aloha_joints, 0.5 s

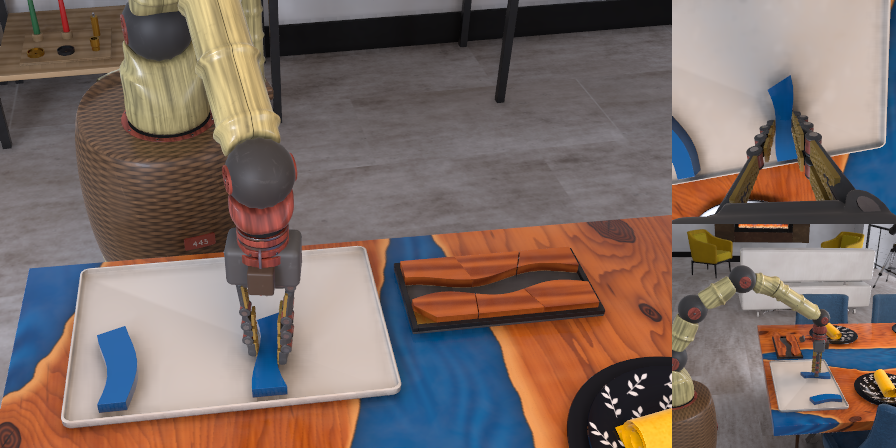R joints 1 26 24 73 0 56 22, 699 -17 823, 0 0 -100, 40 92 -1, 27. Torso joints 60. Base. Camera 1505 -245 1678, -73 30 -62, 37 93 1
[0.025, 0.460, 0.424, 1.280, -0.004, 0.976, 0.392, 0.21, 0.060, 0.000, 0.000, 0.000]

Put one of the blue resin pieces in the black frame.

[0.014, 0.426, 0.397, 1.278, 0.004, 1.036, 0.541, 0.11, 0.060, 0.000, 0.000, 0.000]
